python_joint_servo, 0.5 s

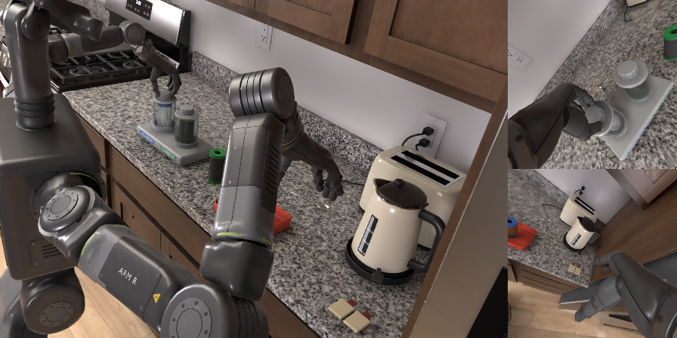R joints 121 77 -69 118 -85 103 -139, 339 -345 1271, 0 0 -100, 100 0 0, 96, tips 15 -12 123, 21 106 124, 4 106 125, -13 107 122, -28 104 102. L joints 123 84 -114 83 102 -63 -17, 459 541 1088, 0 1 -100, -98 22 0, 32, tips 17 -24 124, 20 -71 126, 3 -71 125, -13 -63 122, -27 -65 110. Torso joints 336. Base. Camera -100 -848 1702, 49 71 -51, 85 -51 11
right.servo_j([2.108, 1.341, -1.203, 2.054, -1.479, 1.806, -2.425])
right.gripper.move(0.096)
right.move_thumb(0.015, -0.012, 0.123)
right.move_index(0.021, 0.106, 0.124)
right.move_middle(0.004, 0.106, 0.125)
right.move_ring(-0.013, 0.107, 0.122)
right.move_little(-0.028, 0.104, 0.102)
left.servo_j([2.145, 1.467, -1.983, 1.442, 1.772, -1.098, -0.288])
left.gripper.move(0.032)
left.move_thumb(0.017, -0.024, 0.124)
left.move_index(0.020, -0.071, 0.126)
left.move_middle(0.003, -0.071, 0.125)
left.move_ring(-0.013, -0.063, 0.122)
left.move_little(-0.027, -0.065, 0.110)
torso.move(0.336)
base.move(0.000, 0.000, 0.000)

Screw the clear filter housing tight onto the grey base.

right.servo_j([2.108, 1.339, -1.203, 2.054, -1.479, 1.806, -2.424])
left.servo_j([1.997, 1.312, -1.911, 1.070, 2.206, -1.355, -1.107])
left.gripper.move(0.017)
left.move_thumb(0.017, -0.063, 0.107)
left.move_index(0.020, -0.045, 0.117)
left.move_middle(0.005, -0.057, 0.121)
